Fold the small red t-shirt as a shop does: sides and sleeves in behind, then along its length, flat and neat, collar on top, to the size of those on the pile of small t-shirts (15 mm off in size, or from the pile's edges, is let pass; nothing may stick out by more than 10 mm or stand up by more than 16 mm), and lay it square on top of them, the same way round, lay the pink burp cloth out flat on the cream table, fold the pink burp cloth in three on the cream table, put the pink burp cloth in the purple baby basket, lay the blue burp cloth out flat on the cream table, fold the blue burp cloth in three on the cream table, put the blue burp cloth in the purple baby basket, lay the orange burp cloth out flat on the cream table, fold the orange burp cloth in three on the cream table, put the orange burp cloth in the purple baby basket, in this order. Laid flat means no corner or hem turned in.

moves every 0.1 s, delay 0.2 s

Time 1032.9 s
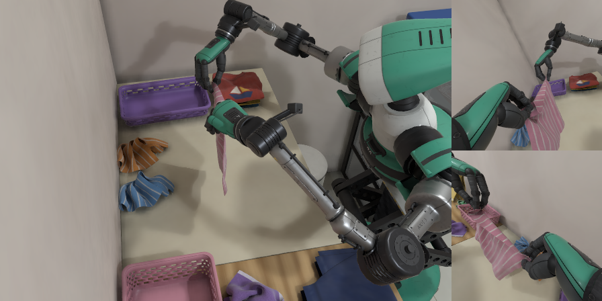C544 R493680500505594466416486448000t516546622i521558625m504553624r488551622l472553609e557688581 L502672449488587548561545434000t515450620i522445625m504445624r488449622l472447609e581681365

R499496501506504504500 L499505501499498499500
R499496501506504505500m500497499 L499504502500498499500
R499496501506504504500 L498504502500498499500
R499496500506504504500 L498504502500498499500
R499497500505504504500 L499504502500498499500
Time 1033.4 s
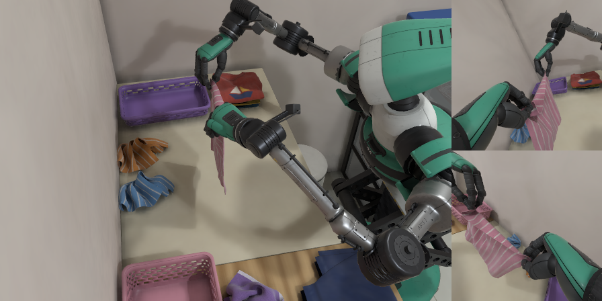C544 R491678501495597477414484452000t516546622i521558625m504553624r488551622l472553609e555685580 L502675450488587547564543436000t515450620i522445625m504445624r488449622l472447609e581681365

R500498501503503503500
L500500500
hold
hold
hold
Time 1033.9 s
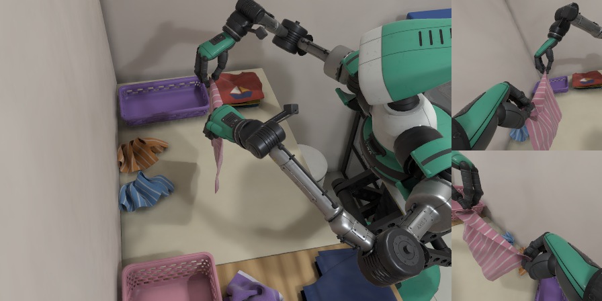C544 R491677501488598484412482456000t516546622i521558625m504553624r488551622l472553609e554684579 L501677451488587547566542438000t515450620i522445625m504445624r488449622l472447609e581681365

hold
hold
hold
hold
hold
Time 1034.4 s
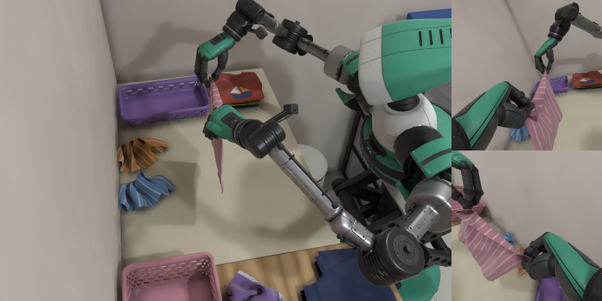C544 R491677501488598484412482456000t516546622i521558625m504553624r488551622l472553609e554684579 L501677451488587547566542438000t515450620i522445625m504445624r488449622l472447609e581681365

hold
hold
hold
hold
hold
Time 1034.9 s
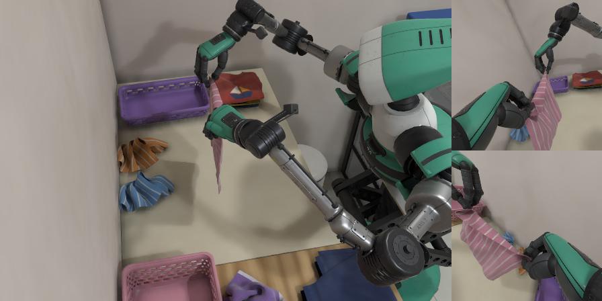C544 R491677501488598484412482456000t516546622i521558625m504553624r488551622l472553609e554684579 L501677451488587547566542438000t515450620i522445625m504445624r488449622l472447609e581681365

hold
hold
hold
hold
hold
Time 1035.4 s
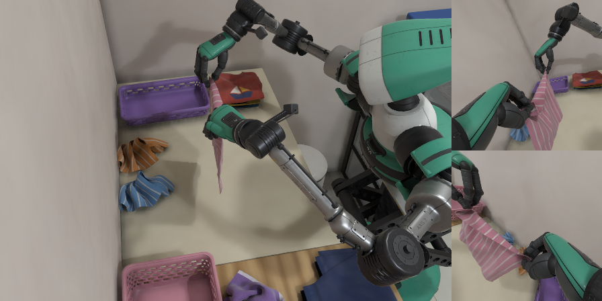C544 R491677501488598484412482456000t516546622i521558625m504553624r488551622l472553609e554684579 L501677451488587547566542438000t515450620i522445625m504445624r488449622l472447609e581681365

hold
hold
hold
hold
R499500499 L499500500 B499500500
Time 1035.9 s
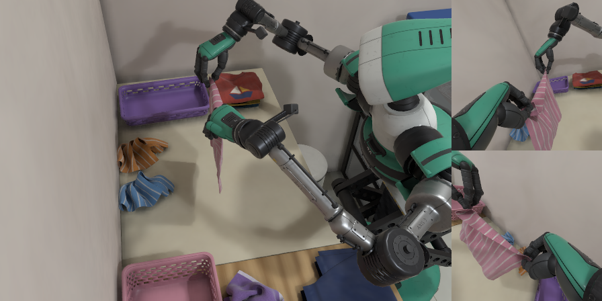C544 R491677501488598484412482456000t516546622i521558625m504553624r488551622l472553609e554684579 L501677451488587547566542438000t515450620i522445625m504445624r488449622l472447609e581681365

R497500499 L497500499 B497500500
R496500499 L496499499 B495500500
R494499499 L495498499 B493500500
R492499499 L492499499e496496504 B492500500
R490499499 L490500498 B490500500
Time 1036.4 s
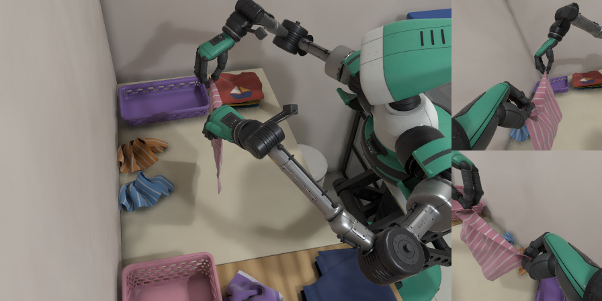C544 R491677501488598484412483456000t516546622i521558625m504553624r488551622l472553609e555684578 L501677451488587547566542438000t515450620i522445625m504445624r488449622l472447609e581682366

R489500499500500500500 L489499498 B488500500
R488500498 L488499498 B486500500
R487499498 L487498498 B485500500
R486499498e495496493 L486499497 B485500500
R485500497 L485500497 B484500500
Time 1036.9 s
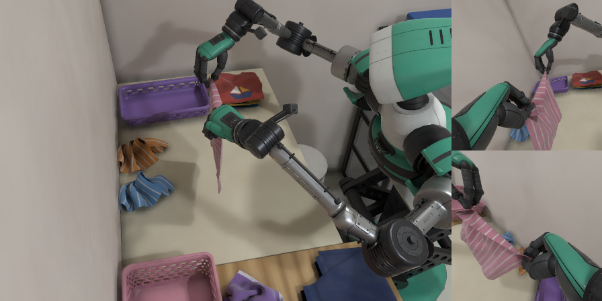C544 R490677501489598484412483456000t516546622i521558625m504553624r488551622l472553609e558684576 L501677451488587547566542438000t515450620i522445625m504445624r488449622l472447609e584681370

R484500497 L484500497 B484500500
R485501497 L485500498 B484500500
R486499498 L485498498 B484500501
R486500498 L485500497 B484500501
R487499498 L487499497 B485500500
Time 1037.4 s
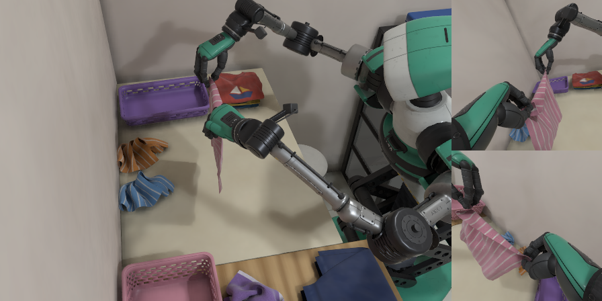C544 R491677501489598485412483456000t516546622i521558625m504553624r488551622l472553609e563683573 L501677451488587547566542438000t515450620i522445625m504445624r488449622l472447609e588680377

R487499498 L487499498 B487500500
R488500498 L488500498 B488500500
R490500498 L489500499 B489500500
R492500499 L492499498 B491501500
R494499499500500500500 L495498499 B493501500
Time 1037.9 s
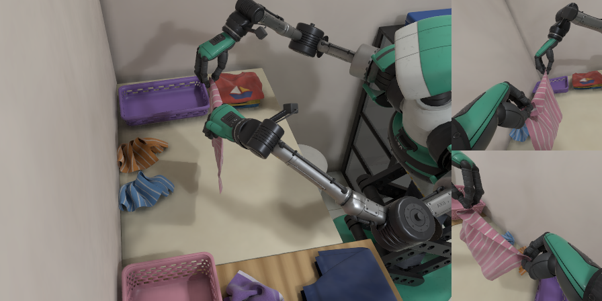C544 R491677501488598485412483456000t516546622i521558625m504553624r488551622l472553609e567682570 L501677451488587547566542438000t515450620i522445625m504445624r488449622l472447609e591680383

R495500499 L495500498 B495500500
hold
R499500501
hold
hold
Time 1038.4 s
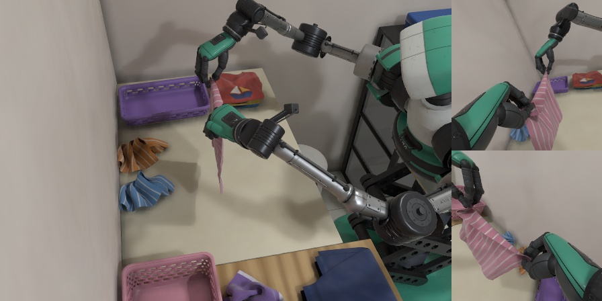C544 R491677501488598485412483456000t516546622i521558625m504553624r488551622l472553609e569682569 L501677451488587547566542438000t515450620i522445625m504445624r488449622l472447609e593679387

hold
hold
hold
hold
hold
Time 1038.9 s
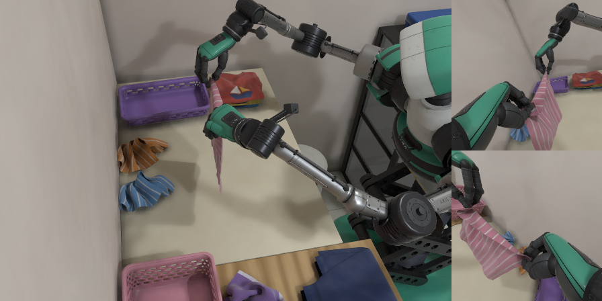C544 R491677501488598485412483456000t516546622i521558625m504553624r488551622l472553609e569682569 L501677451488587547566542438000t515450620i522445625m504445624r488449622l472447609e593679387

hold
hold
hold
hold
R492502501500500501500 L491502500
R483505501499499502500 L482505501500501500500
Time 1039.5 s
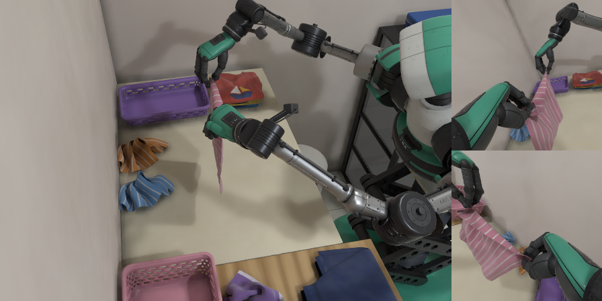C544 R491677501488598485412483456000t516546622i521558625m504553624r488551622l472553609e569682569 L501677451488587547566542438000t515450620i522445625m504445624r488449622l472447609e593679387

R479508501499499502500 L479507502500502500500
R480509502499499503500 L480508502500502501500
R483508501 L483507501
R486508501499499503500 L486507501500501501500
R489509501499499503500 L488508501500501501500
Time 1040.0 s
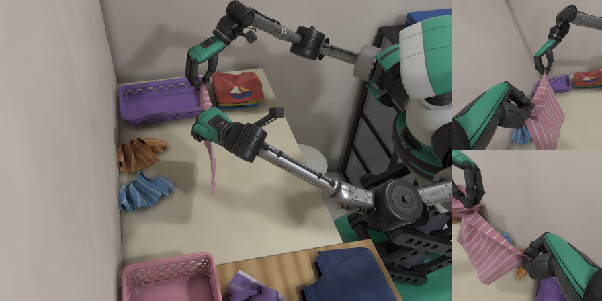C544 R483680502486598484413480455000t516546622i521558625m504553624r488551622l472553609e567683566 L493680451489587548565543437000t515450620i522445625m504445624r488449622l472447609e588679396

R491510502499500503500 L490510501500501501500
R494511502499500503500 L494511500500501501500
R498512501499499503500 L498511500500501501500
R502512500499499504500 L502512500500501501500
R505513501499499504500 L504514500500501502500
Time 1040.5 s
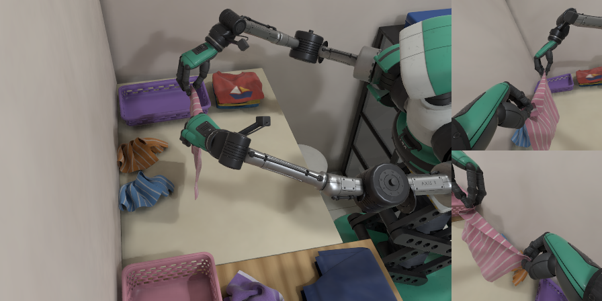C544 R477685502482597482415475454000t516546622i521558625m504553624r488551622l472553609e567686565 L487685452489587548562544435000t515450620i522445625m504445624r488449622l472447609e585678406

R507515502499499503500 L506516501499500502500
R508516502499499503500 L508517502499500502500
R509518502499499504500 L510518502e507514479
R511520502499499504500 L511520502500501502500
R515523503499498504500e518510522 L515523502499501502500
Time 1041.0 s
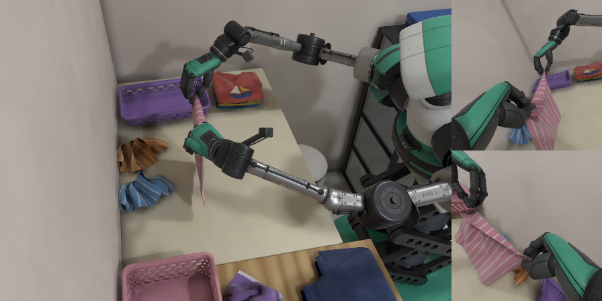C544 R479693503476595479418469453000t516546622i521558625m504553624r488551622l472553609e571692572 L489693452487587547560545434000t515450620i522445625m504445624r488449622l472447609e587686398

R518526504498498505500e522509525 L518526503499502502500
R522529505497498506500 L522529504499502502500
R526532506497498506500 L526532505499502503500
R529533506498498505500 L529533506499502503500
R530532506498498505500 L530532506499502502500
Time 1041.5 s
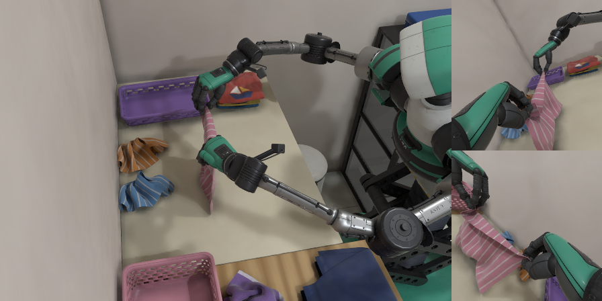C544 R487706504468591475422460452000t516546622i521558625m504553624r488551622l472553609e581698584 L497706454484587546557546432000t515450620i522445625m504445624r488449622l472447609e593695387

R529531506498498506500 L530531505499502502500
R529531506498498506500 L530530505500502503500e521514481
R530531506498499506500 L531529506500502503500
R530529506498499506500 L531528506500502503500
R529526506498498506500 L529526506500502503500
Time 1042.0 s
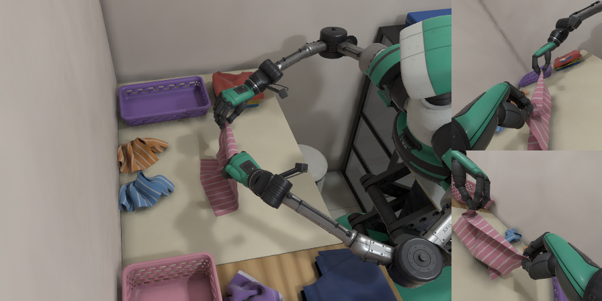C544 R502723507459586470429449451000t516546622i521558625m504553624r488551622l472553609e597699596 L513723457481587545552548430000t515450620i522445625m504445624r488449622l472447609e604705375

R527522506498498506500 L527523505500502502500
R524518505497498505500 L525518505500501502500
R522514503497498504500 L523514504500500502500
R521512503498498503500 L522512504500500503500e513501491
R521511504498498503500 L521512504e512500491
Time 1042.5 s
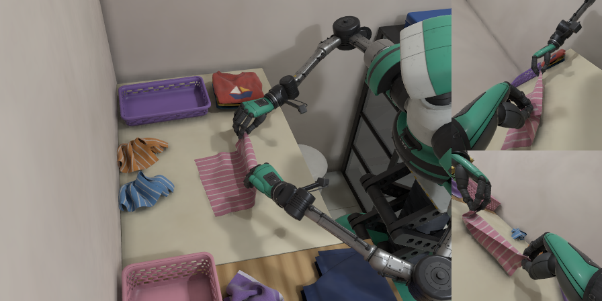C544 R517736511452580465436440452000t516546622i521558625m504553624r488551622l472553609e610693603 L528736460477586545548550428000t515450620i522445625m504445624r488449622l472447609e614711369

R519510504497498503500 L519510504500501502500e511501493
R517508503497498504500 L516509503500501502500e510501495
R513506502497499503500 L513506502500500502500
R510505501498499502500 L510505502
R508504501 L508504502500500501500
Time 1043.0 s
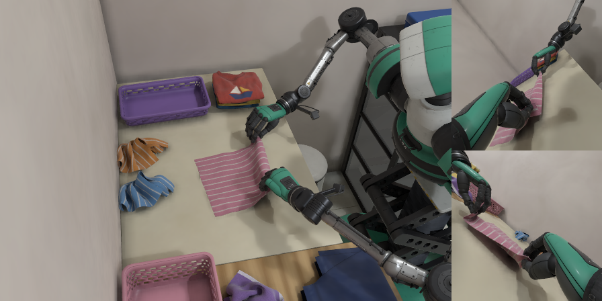C544 R527742513449576460441435453000t516546622i521558625m504553624r488551622l472553609e614686604 L538742462474585545545552428000t515450620i522445625m504445624r488449622l472447609e620711365

R506504501 L506504501
R505503501 L505503501
R505502501 L505502501
R504502501 L504502501
R503502501 L503502501
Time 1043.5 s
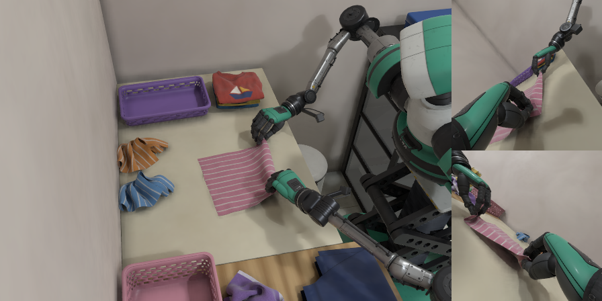C544 R532744513448574458442433454000t516546622i521558625m504553624r488551622l472553609e615685604 L542744463472585545545553428000t515450620i522445625m504445624r488449622l472447609e623712363

R502501500 L502501500
R502500500 L502500500
hold
L501500500
hold
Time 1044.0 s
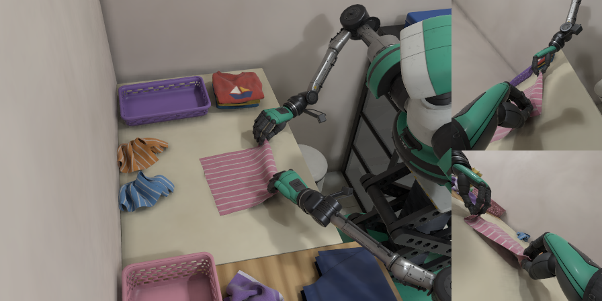C544 R533745514448574458442433454000t516546622i521558625m504553624r488551622l472553609e616684604 L543745463472585545545553428000t515450620i522445625m504445624r488449622l472447609e624712363

hold
L501501499
L503501497
L504502496
L504502496
L504502496
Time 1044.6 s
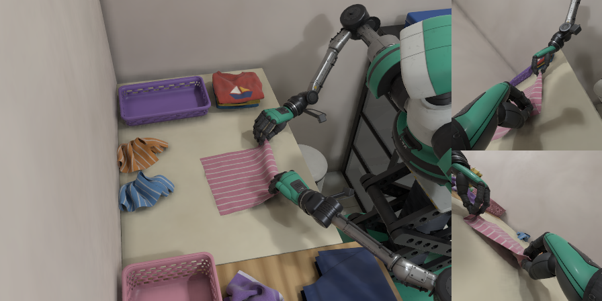C544 R533745514448574458442433454000t516546622i521558625m504553624r488551622l472553609e616684604 L544746463472585545545553428000t515450620i522445625m504445624r488449622l472447609e624712363

L503501496t502490496
L502500497t502496499i499507497m500502499r500498500l500498500
L501498498t501506502i499501499m500499500r500494500l500495500
Lt500519504i500491500m500491500r500491500l500488500
L501498499t500514504i499497500m500497500r500494500l500494500
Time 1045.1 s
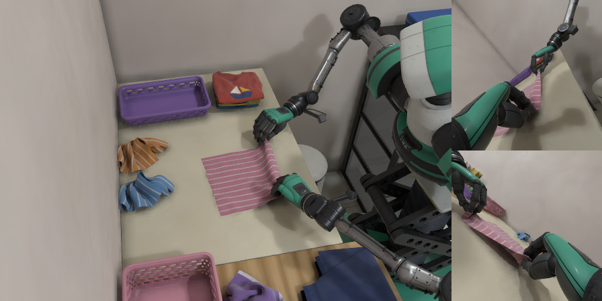C544 R533745514448574458442433454000t516546622i521558625m504553624r488551622l472553609e616684604 L546746461472585545544553428000t515451620i522445625m504445625r488448622l472446609e627712362

L501497499t500516503i499493501m500493501r500492500l500493500
L501496499t500513500i499491500m500491500r500491500l500491500
Lt500512500i500488500m500489500r500491500l500488500
L500499499m500492500r500491500
Lr500494500
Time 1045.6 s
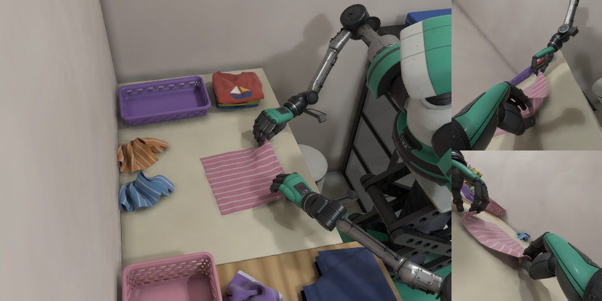C544 R533745514448574458442433454000t516546622i521558625m504553624r488551622l472553609e616684604 L546745460472585545545553428024t515473624i521434625m504433625r488435622l472432609e627711361

hold
hold
hold
R502501502 L501489495498497499500
R504502503 L502478490496494497500
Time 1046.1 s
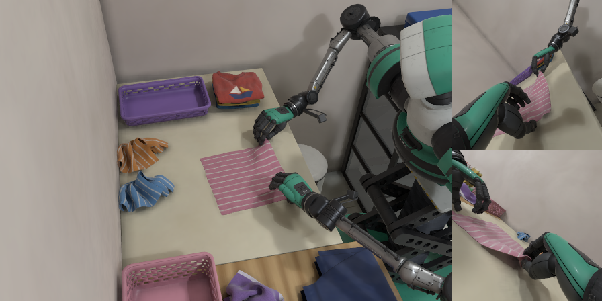C544 R533745514448574458442433454000t516546622i521558625m504553624r488551622l472553609e616684604 L546745460472585545545553428036t515478624i521428625m504428625r488428622l472426609e627711361

R505503504 L503474488496492497500
R505503505 L503478489496492496500
R504500505t501508497i500491497m500499500r500502500l500502500 L500479489496491495500
R503497504t500497501i500496499m500503501r500506500l500505500 L498479488495489495500
R504495505t499485502i500506500m500511501r500514500l500511500 L496479487495488495500
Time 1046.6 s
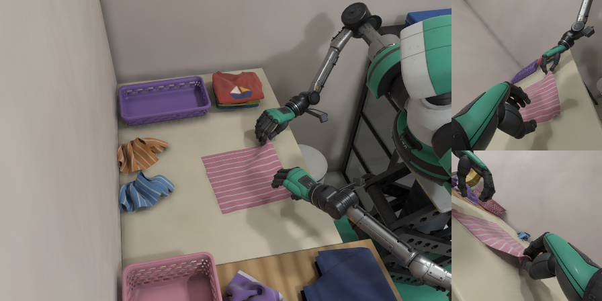C544 R535747516448574458442433454000t516546622i521558625m504553624r488551622l472553609e617682604 L547735455472589536556546431036t515478624i521428625m504428625r488427622l472426609e630705358

R505495506t499489503i500501500m500505501r500506500l500506500e503486499 L495479486496487495500
R505494507t499486502i500507500m500508501r500507500l500507500 L492480486496487495500
R505492508t500488501i500509500m500509500r500509500l500510500 L489482487496487495500e490488502
R504483511503501497500t500488500i500512500m500511500l501512500 L488485489495488495500
R503474513505502493500i500508500r500508500 L487488490495489495500
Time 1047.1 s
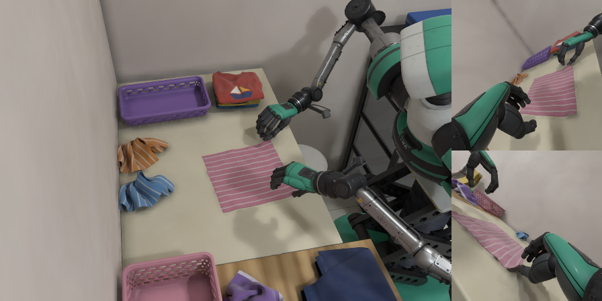C544 R537744519448574458442433454016t515531625i521562625m504563626r488563622l472564610e619676604 L544725447474594523574534443036t515478624i521428625m504428625r488427622l472426609e629699357

R500468513507504490500 L486490492496490495500
R496468512507505488500 L486493493497490496500
R489469511508506488500 L486496494497491497500
R482471509508507488500 L487498495497492497500
R476475505507507487500 L492499497498495498500
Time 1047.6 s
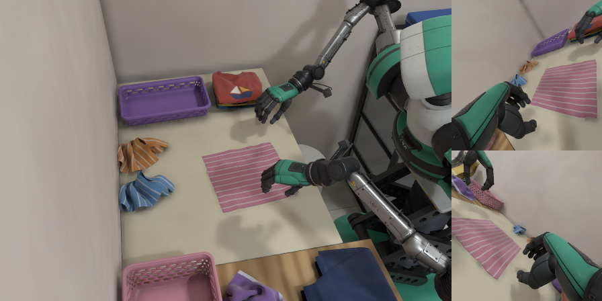C544 R537731527458586470429448452035t515521625i521572625m504572625r487572622l473574609e627658600 L537719442479597512587524457036t515478624i521428625m504428625r488427622l472426609e621695360

R472479501506507488500
R470484499506506490500
R471489497505504492500
R481494497503502496500
hold
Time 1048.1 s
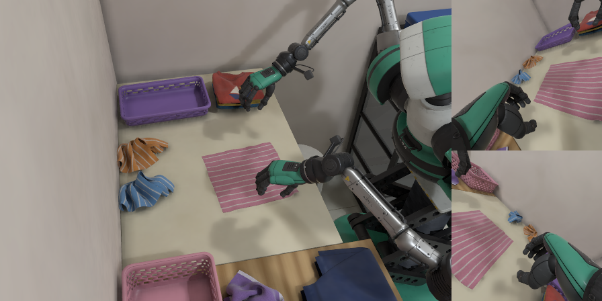C544 R524720530475596487415472456036t515521625i521572625m504572625r487573622l473574609e618634580 L534719440481598508590521462036t515478624i521428625m504428625r488427622l472426609e618695362

hold
hold
hold
hold
hold
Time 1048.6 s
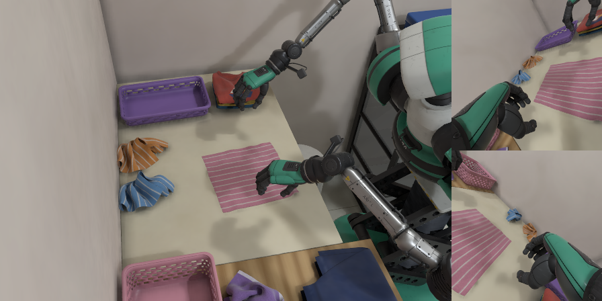C544 R521719530477597489414474456036t515521625i521572625m504572625r487573622l473574609e614631575 L534719440481598508590521461036t515478624i521428625m504428625r488427622l472426609e618695362

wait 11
R500500501
R500500501500501500500
Re501501502
hold
R501500500
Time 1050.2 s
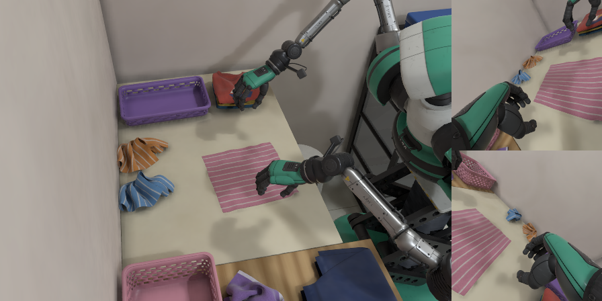C544 R520719530477597489414474457036t515521625i521572625m504572625r487573622l473574609e614631575 L534719440481598508590521461036t515478624i521428625m504428625r488427622l472426609e618695362

hold
R501500501500500499500e500501502
Re500502503
hold
R500500500501500500500e500502502
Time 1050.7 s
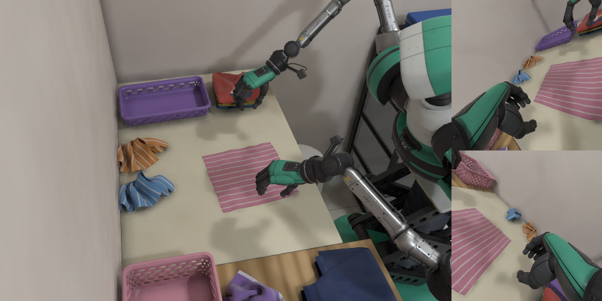C544 R521720530477597488413474457036t515521625i521572625m504572625r487573622l473574609e614631576 L534719440481598508590521461036t515478624i521428625m504428625r488427622l472426609e618695362

Re501502503
R501500500
Re501503504
Re501506508
Re502510513
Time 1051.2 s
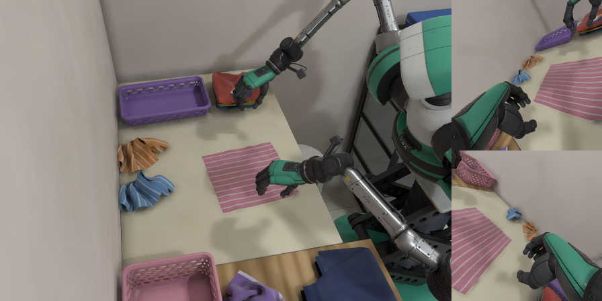C544 R521719530477597489414474457036t515521625i521572625m504572625r487573622l473574609e615632577 L534719440481598508590521461036t515478624i521428625m504428625r488427622l472426609e618695362

R501500501500500499500e503519522
R501500502e504532532
R501499502e504545538
Re502550535
Re501533521
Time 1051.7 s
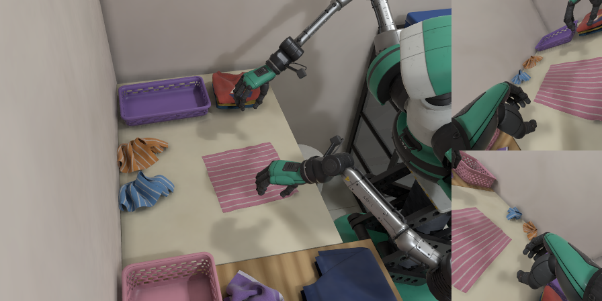C544 R521719530477597488413474457036t515521625i521572625m504572625r487573622l473574609e616641587 L534719440481598508590521461036t515478624i521428625m504428625r488427622l472426609e618695362

hold
hold
R487500488501500499500t500501500 L487500504500497499500i500501500m500501500
R473500477501500497500e462492483 L474500509499494497500
R464504470502499496500i500499500m500499500r500499500l500499500e453480468 L465503512499492496500t500499500r500501500l501501500
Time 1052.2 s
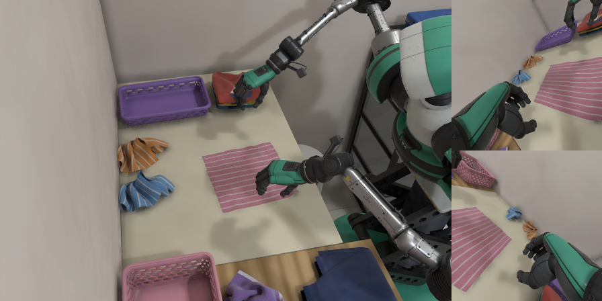C544 R521719530477597488414474456036t515521625i521572625m504572625r487573622l473574609e616655596 L534719440481598508590521462036t515478624i521428625m504428625r488427622l472426609e618695362

R460505464502498496500e450478458 L462504511499490496500
R459506460502498495500t500503500r500498500l500498500 L461506512499488496500t500497500i500501500m500501500r500502500l500502500
R458508459502498495500t501508499i500497500m500498500e449503458 L460508513499487496500t500493499i500504500m500502500l500501500
R460512462502498494500t500502500i500499500m500499500r500498500l500498500e452520466 L462513513499486495500t500498500i500501500m500501500r500502500l500502500
R464516468502499494500t500505499i500497500m500498500e458530473 L466516511499485495500t500494499i500504499m500502499l500501500
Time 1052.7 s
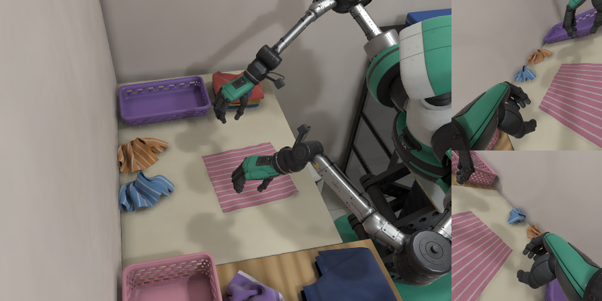C544 R503721515485599493413483454033t515523625i521571625m504571625r488571622l473573609e593648579 L517721446487599505596513476033t515477624i521429625m504429625r488429622l473427609e602694375

R471518474502499494500t500498500r500498500e467530477 L473518509499485495500t500501500i500501500m500501500r500502500l500502500
R480519481502499495500i500499500l500499500e474527480 L481519506499485495500t500496500i500503500m500502500r500501500
R488521488502499496500m500499500e482522485 L489520503499488496500t500501500i500499500m500499500r500501500
R494524494502499497500t500499500 L495523502499492498500t500502500m500501500
R498528498501499498500 L498528500499495499500i500499500
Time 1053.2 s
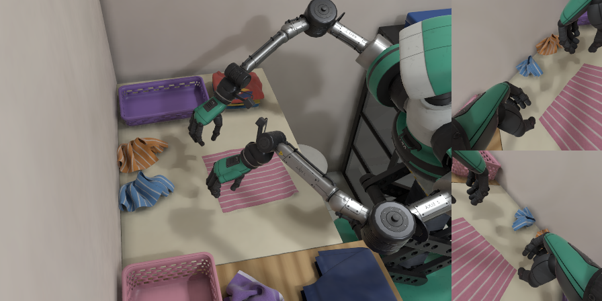C544 R486729500497600498412496452027t515526624i521568625m504569625r488569622l473571609e572661564 L501730450498600501600502502025t515472624i521433625m504431625r488431622l472429609e589694393

R499531499 L499530500
R501527500i500499500 L501525500
R501513500 L501513500
hold
hold
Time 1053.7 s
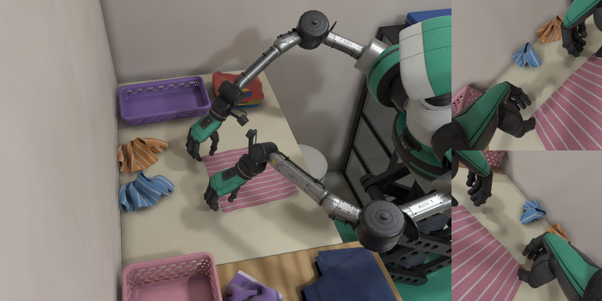C544 R484744499500600500413500451028t515526624i521568625m504568625r488568622l473571610e568668560 L500744451500600500599500510027t515474624i521432625m504432625r488432622l472429609e588700396

hold
R500502500 L500503500
R500504500 L500506500e500499500
R500505500 L500507500
R500503500 L500505500
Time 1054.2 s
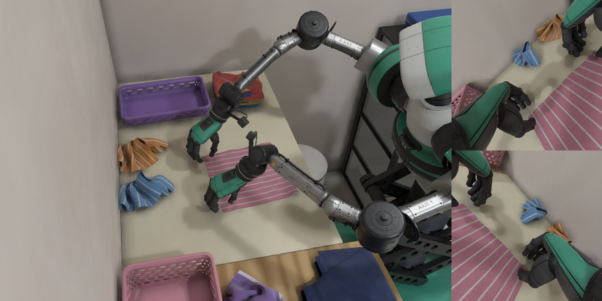C544 R485745499500600500413500451027t515526624i521567625m504568625r488568622l473571610e568668560 L500745451500600500599500510027t515474624i521432625m504432625r488432622l472429609e588700396

R500502500 L501504500
hold
hold
hold
R501500500 L500500500
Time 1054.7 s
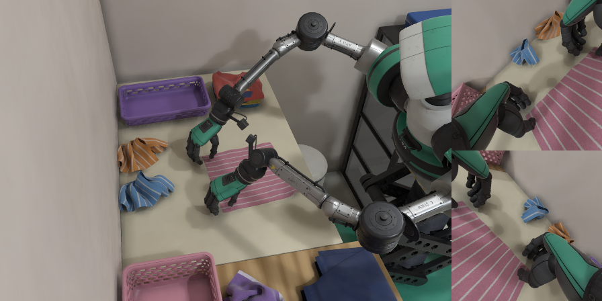C544 R484747499500600500413500451027t515526624i521567625m504568625r488568622l473571610e567669560 L500748451500600500599500510027t515474624i521432625m504432625r488432622l472429609e589700396

R501501500 L500501500
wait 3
R500500500 L501500500
R500501500 L501501500
L500501500
hold
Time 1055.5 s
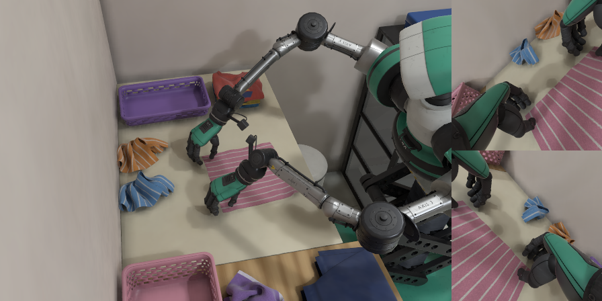C544 R484747499500600500413500451027t515526624i521567625m504568625r488568622l473571610e567669560 L500748451500600500599500510027t515474624i521432625m504432625r488432622l472429609e589701396

hold
hold
R500500500 L501500500
R500501500 L500501500
hold
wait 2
